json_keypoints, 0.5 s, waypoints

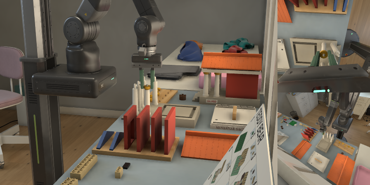R 388 -152 150, 0 0 -100, -99 -16 0, 26. Base. Camera 757 -1552 521, -27 93 -27, 96 27 -1
{"arm": {"points": [387.0, -151.3, 269.8, 410.4, -148.2, 149.9, 364.7, -155.5, 149.7]}, "base": [0.0, 0.0, 0.000]}

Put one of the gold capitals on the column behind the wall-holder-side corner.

{"arm": {"points": [386.4, -152.1, 267.8, 416.2, -148.0, 147.9, 357.7, -157.4, 147.6]}}
